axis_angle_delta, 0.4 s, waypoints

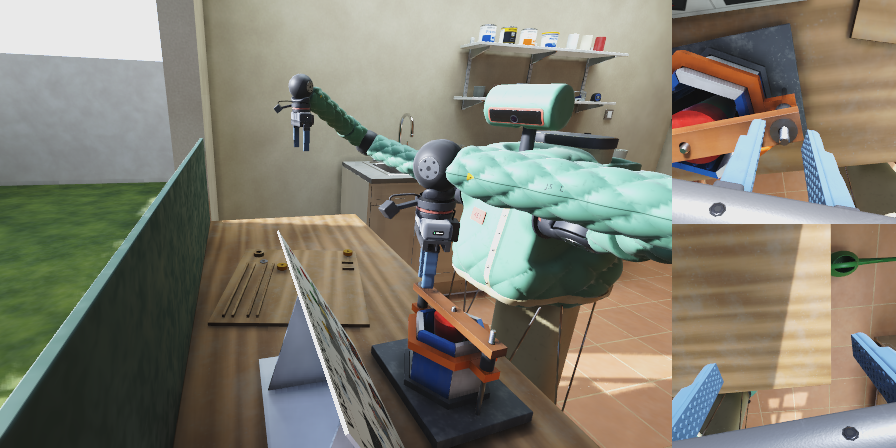R 569 -558 1174, 0 0 -100, 0 -100 0, 110. L 587 281 1034, 0 0 -100, -46 -89 0, 33. Camera 991 786 1344, -37 -87 -32, -92 38 3

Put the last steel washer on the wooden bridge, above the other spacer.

right position: -0.1 0.0 0.0; rotation: -0.53 -0.85 0.03 0.1
left position: 1.2 -3.0 3.0; rotation: 0.01 0.00 -1.00 3.9; gripper: 3.8
